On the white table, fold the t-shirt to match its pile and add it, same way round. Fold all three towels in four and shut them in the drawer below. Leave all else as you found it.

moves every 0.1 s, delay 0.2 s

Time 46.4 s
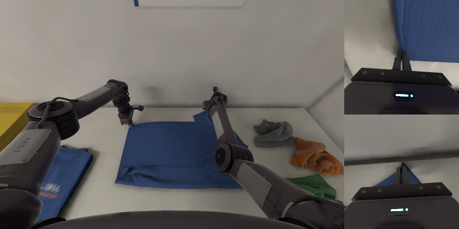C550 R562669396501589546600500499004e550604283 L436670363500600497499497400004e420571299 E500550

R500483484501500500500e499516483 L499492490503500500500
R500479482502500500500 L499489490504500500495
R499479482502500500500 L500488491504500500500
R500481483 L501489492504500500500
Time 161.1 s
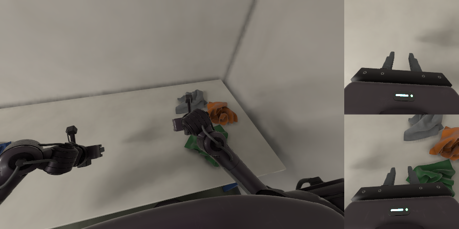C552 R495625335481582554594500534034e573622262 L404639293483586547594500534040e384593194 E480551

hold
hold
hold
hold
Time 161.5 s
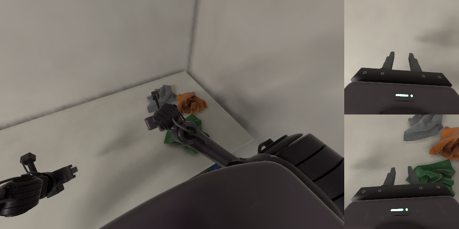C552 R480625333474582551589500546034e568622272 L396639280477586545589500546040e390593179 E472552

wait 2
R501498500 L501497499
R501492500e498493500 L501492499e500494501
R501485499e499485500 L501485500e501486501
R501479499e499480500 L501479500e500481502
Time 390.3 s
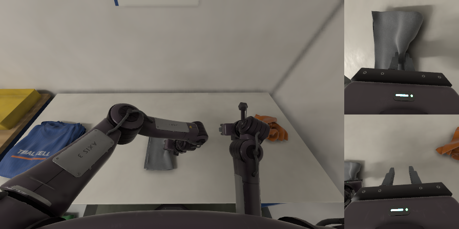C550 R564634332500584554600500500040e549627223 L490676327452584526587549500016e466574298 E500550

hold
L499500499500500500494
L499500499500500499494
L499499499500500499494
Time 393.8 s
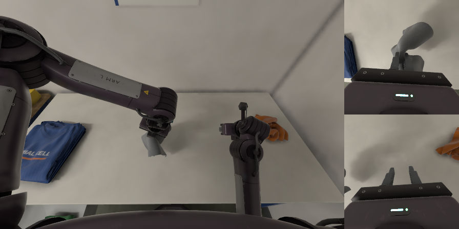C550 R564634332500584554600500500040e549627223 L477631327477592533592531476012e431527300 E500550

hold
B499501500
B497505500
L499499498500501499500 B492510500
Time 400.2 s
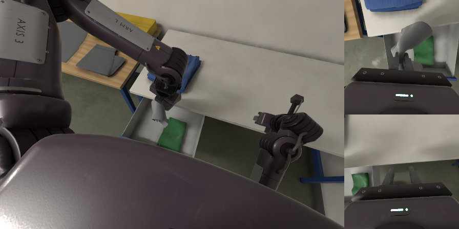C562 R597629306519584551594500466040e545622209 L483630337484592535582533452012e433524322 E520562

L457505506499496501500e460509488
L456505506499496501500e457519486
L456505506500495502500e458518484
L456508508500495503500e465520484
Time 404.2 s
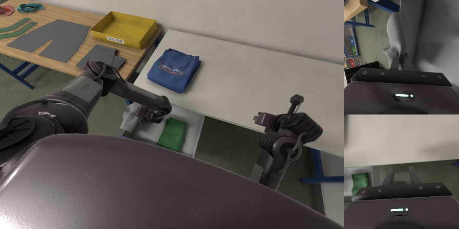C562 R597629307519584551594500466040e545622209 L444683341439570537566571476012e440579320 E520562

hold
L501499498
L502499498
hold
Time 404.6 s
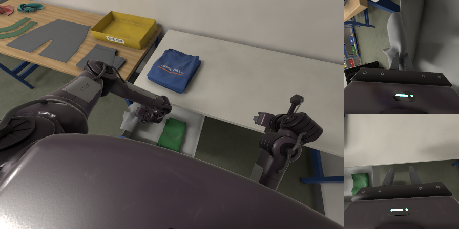C562 R597629307519584551594500466040e545622209 L444683341439570537566571476012e440579320 E520562

hold
hold
hold
hold
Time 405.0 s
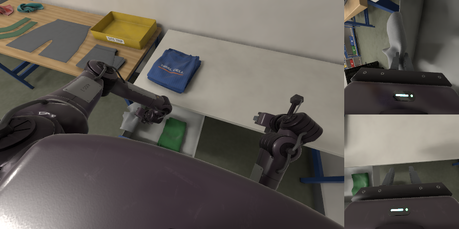C562 R597629307519584551594500466040e545622209 L445683341439570537566571476012e440579320 E520562

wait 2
L505506498500500499500
L509512496499500498500
L511514495499500498500
L511514495500500497500
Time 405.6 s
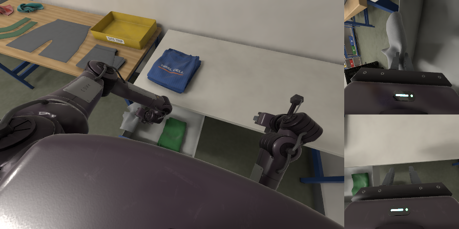C562 R597629307519584551594500466040e546622209 L447686340440571537567570475012e442581320 E520562

L511514495499500497500
L510514495499500498500
L509514495499500497500
L509512496499500497500
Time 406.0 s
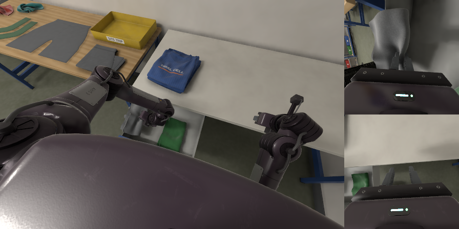C562 R597629307519584551594500466040e545622209 L452693338442573536570567475012e445585318 E520562

L508512497499500497500
L508512496499500496500
L508511496499500496500
L508511496499501496500e499507496
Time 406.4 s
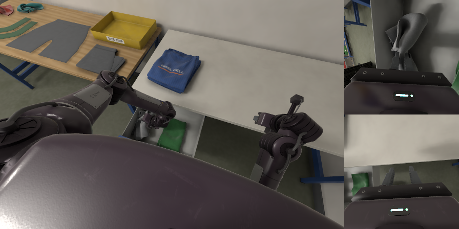C562 R597629307519584551594500466040e545622209 L455698337445576535572564474012e447587316 E520562

L507512497499500496500e499507496
L506511497499500497500e501505497
L505506497499500498500
hold
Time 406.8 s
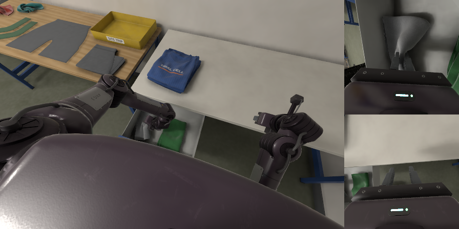C562 R597629307519584551594500466040e546622209 L458703336449579534575560473012e447590315 E520562

L501500499500500499500
L500500500
hold
hold
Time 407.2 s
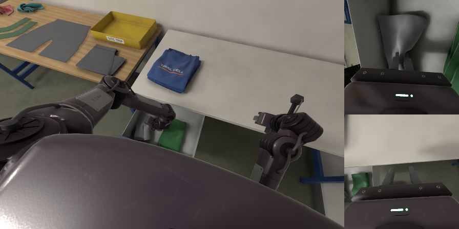C562 R597629307519584551594500466040e546622209 L459705336450580533576559472012e447590314 E520562

L504502497499500497500
L509504496498500494500
L511506496498500493500
L510506496498500494500
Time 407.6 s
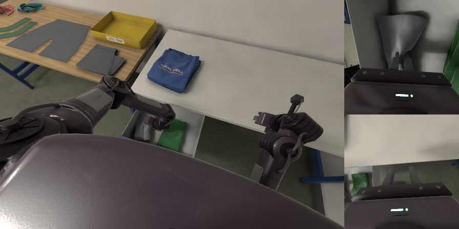C562 R597629307519584551594500466040e546622209 L460705335452582532577557472012e446590315 E520562

L511506494498500494500
L511506495497500493500
L510505496497500493500
L510504496498500492500
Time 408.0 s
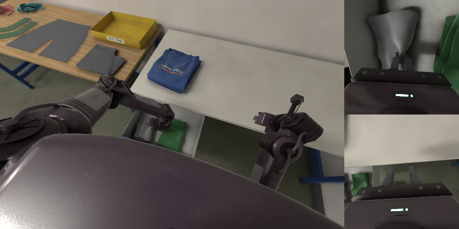C562 R597629307519584551594500466040e546622209 L465708333459586530582549470012e445590315 E520562

L510503496498500492500
L509503496497501492500
L509503495497500492500
L509503495497500493500
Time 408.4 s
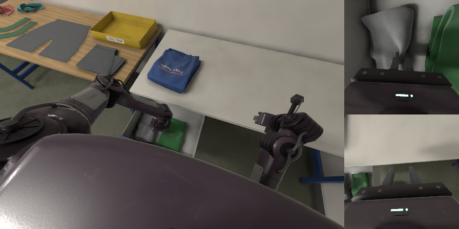C562 R597629307519584551594500466040e546622209 L470710332469591526587539468012e441588315 E520562

L506502497498500495500
hold
hold
hold
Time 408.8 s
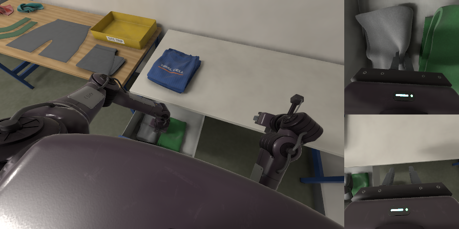C562 R597629307519584551594500466040e546622209 L472711331476594524589531468012e439588316 E520562

L501501498499500498533
L502500498499500496500
L502499498498500495500
L502499498498500495500
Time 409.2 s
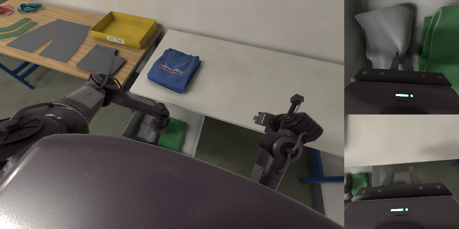C562 R597629307519584551594500466040e546622209 L473711331478595523590529467012e438587316 E520562

L502499498498500495500e494494502
L501498499498500495527
L504496498498500495500
L506496496498500495500
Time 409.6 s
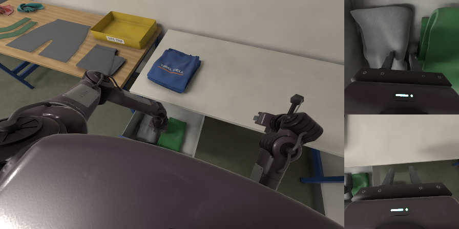C562 R597629307519584551594500466040e545622209 L474710330485597520592521467055e435585316 E520562

L508496496499500495500
L508496496499500495500
L509495496498500495500
L508493496498500495500
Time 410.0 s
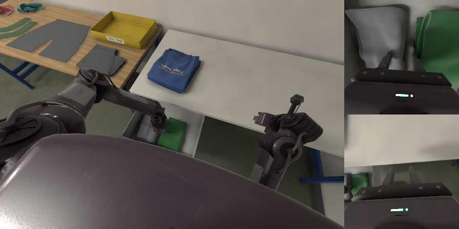C562 R597629307519584551594500466040e546622209 L477709329492598518593514466055e432584316 E520562

L507484497498500494500
L506474497498500494500e485483504
L505469498498500495500
L505468497498500495475
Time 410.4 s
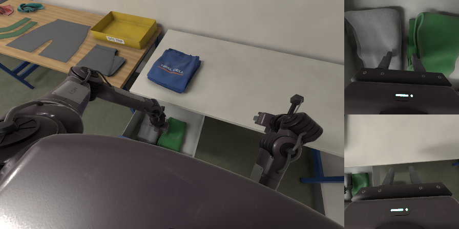C562 R597629307519584551594500466040e545622209 L480702328500599515594505466055e426579317 E520562

L507463497
L509457496e492481504
L511455496e497480506
L511455496e498482505
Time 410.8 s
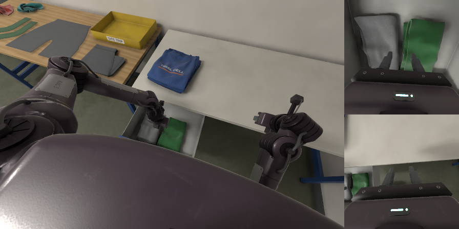C562 R597629307519584551594500466040e546622209 L483686327505599513594499466037e420571318 E520562

L511455495e500483505
L510458496e501484505
L506474497
L502491498
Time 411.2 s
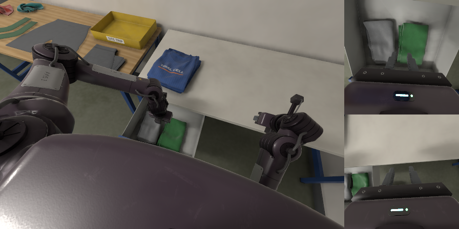C562 R597629307519584551594500466040e546622209 L488666325505599513594500466030e418563320 E520562

hold
L500500500
hold
hold
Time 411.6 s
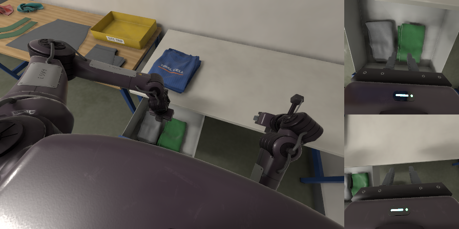C562 R597629307519584551594500466040e546622209 L488664325505599513594500466030e418562320 E520562

L495501499497507502470
L489504499494514504500
L486505500493516505500
L486504499493516505500
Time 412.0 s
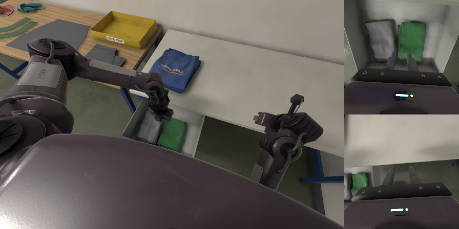C562 R597629307519584551594500466040e546622209 L486665325503600508590501456030e418561320 E520562

L487504499493516505500
L487504499493516505500
L486504499493515505500e508496504
L486504500493515505500
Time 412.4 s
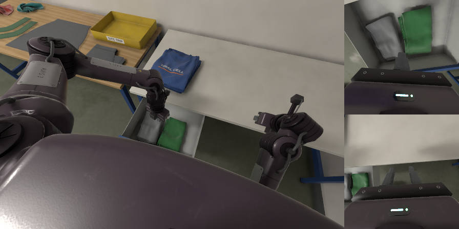C562 R597629307519584551594500466040e546622209 L479667325495600496574501433000e419561321 E520562

L486504501493516505500
L486504500493516505500
L486503500493515505500
L486503499493515505500
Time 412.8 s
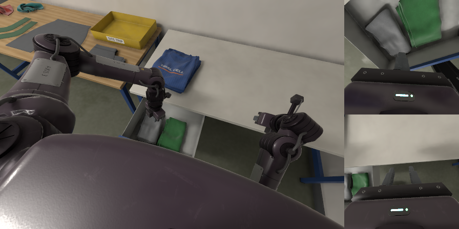C562 R597629306519584551594500466040e546622209 L474669326487598488558498419000e423560322 E520562

L486504500493516506500
L486504500493516505500
L486503500493516505500
L486503501493516505500
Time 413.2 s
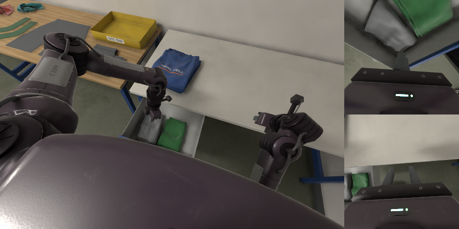C562 R597629306519584551594500466040e546622209 L467671326475595482538492408000e428560324 E520562

L486503501493516505500e518500504
L486503501494515505500e518500504
L486503501494515505500
L485505501493516505500
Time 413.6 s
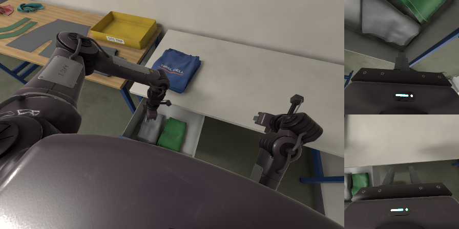C562 R597629306519584551594500466040e546622209 L461673327464591480515484402000e435560325 E520562

L482516499494515505500
L480528496494513505500
L479533495494513504500
L479533496495513504500
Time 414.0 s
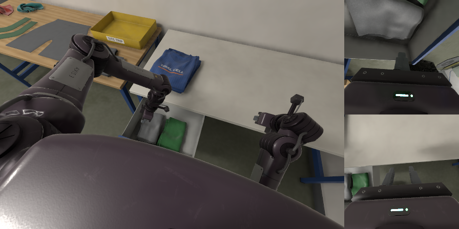C562 R597629306519584551594500466040e546622209 L453680327452585480495474404000e441565325 E520562

L478533496495513504500
L479533496494514504500
L480533496495514504500e513532486
L482530496495512503500e507533483
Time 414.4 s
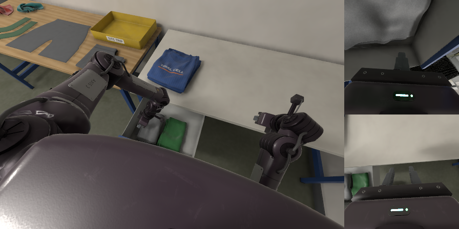C562 R597629306519584551594500466040e546622209 L444695326443580483477464409000e448577322 E520562

L488518497497507502500e504521488
hold
L500499499
hold
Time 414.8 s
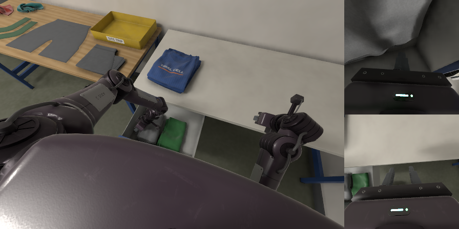C562 R597629306519584551594500466040e546622209 L439704325439578486468459414000e450586317 E520562

L500500499
L498505499
L497511498e501514491
L497514498e500518488
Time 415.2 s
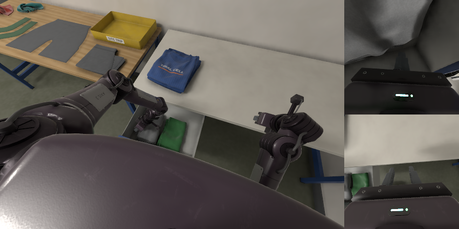C562 R597629306519584551594500466040e546622209 L438705325439578486469459414000e450587317 E520562

L496513498e502516488
L498510498e505512491
L500507498e506509493
L501506499e506508494
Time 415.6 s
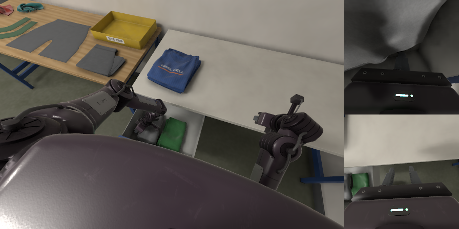C562 R597629307519584551594500466040e546622209 L437711324439578486469459414000e451593312 E520562

L500506499e506508493
Le504506495
L500505499
hold
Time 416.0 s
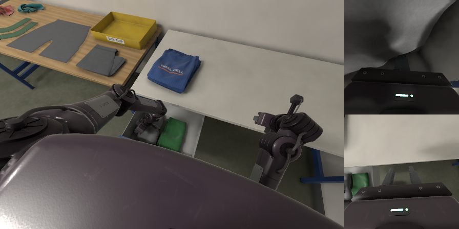C562 R597630307518584551594500466040e545622210 L437712325438577486469459414000e452596311 E520562

hold
L500503499
L500501498
L500501495
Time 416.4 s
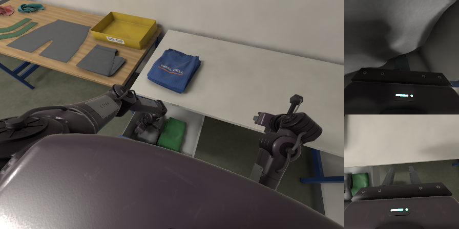C562 R597630307518584551594500466040e545622210 L437712325438577486469459414000e452596311 E520562

L500501493
L500501491
L499501491
L499501492
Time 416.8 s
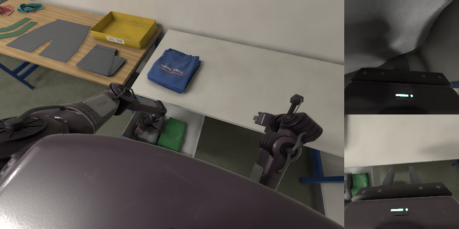C562 R597629307519584551594500466040e545622209 L437712322438577486469460414000e450595311 E520562

L499501492
L499501491
L499501491
L499501492
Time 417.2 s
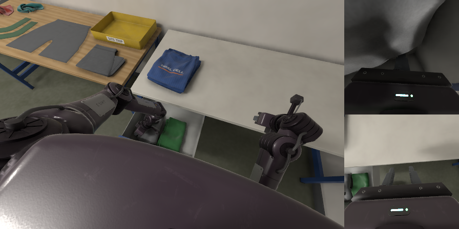C562 R597629307519584551594500466040e545622209 L437712319438578486469460414000e448594311 E520562

L499501492
hold
hold
hold
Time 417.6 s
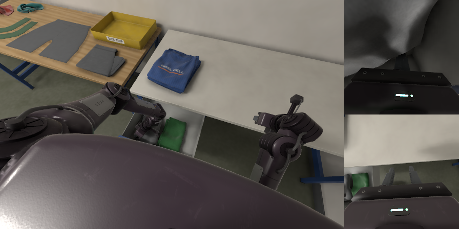C562 R597629307519584551594500466040e545622209 L437712317438578486469460414000e447594312 E520562

hold
L502493500
L503485503
L504481507
L505480507500499500500
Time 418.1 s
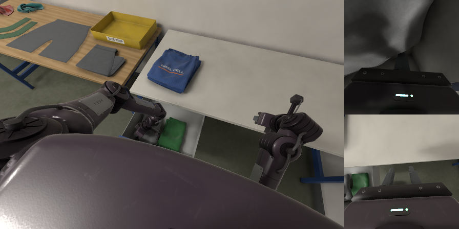C562 R597629307519584551594500466040e545622209 L438709318439578486468460414000e446592313 E520562

L512474506502495499500
L518468507505489497500
L520466508506487496500e490474514
L520465508506487496500e493471514
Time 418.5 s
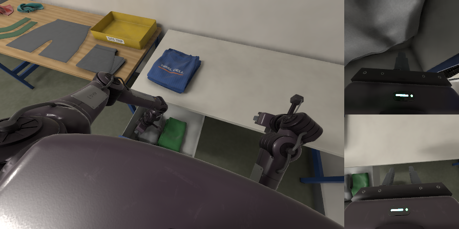C562 R597629307519584551594500466040e545622209 L443698321442580484475464410000e441585317 E520562

L521465508506487496500e495470513
L521466508506486496500e498469512
L521466507505486496500e500469510
L521467507505487496530e500469508
